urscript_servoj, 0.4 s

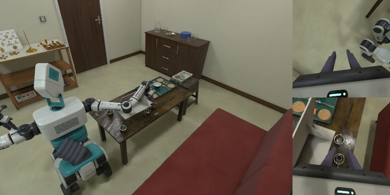R joints 93 139 -74 71 77 -84 11, -73 -834 187, 6 -38 -92, -99 -16 0, 48. L joints 107 90 -82 129 108 -94 -3, 335 329 218, 18 -19 -96, -71 -71 0, 45. Torso joints 28. Base. Camera -1081 147 1245, 60 -54 -59, -66 -75 2
servoj([1.6284, 2.4299, -1.2959, 1.2431, 1.3498, -1.4610, 0.1888]) # right
rq_move(160) # right
servoj([1.8734, 1.5732, -1.4237, 2.2581, 1.8829, -1.6490, -0.0462]) # left
rq_move(166) # left
set_torso([0.028])
set_base([0.000, 0.000, 0.0000])

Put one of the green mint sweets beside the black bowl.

servoj([1.7844, 2.4365, -1.4977, 1.0998, 1.2682, -1.2703, 0.1551]) # right
servoj([1.8736, 1.5728, -1.4235, 2.2585, 1.8819, -1.6495, -0.0453]) # left
